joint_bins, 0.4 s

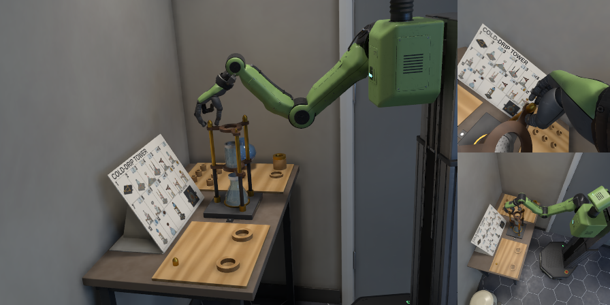R joints 43 6 94 -101 8, 640 -212 318, 0 0 -100, 98 -18 0, 29, tips 15 25 124, 24 69 125, 6 69 125, -10 40 63. Torso joints 741. Base. Camera 566 1481 780, 1 -95 -32, -100 2 -8

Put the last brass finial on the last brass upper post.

133 128 129 122 127 79 128 128 128 128 128 128 128 128 128 128 128 128 128 128 128 128
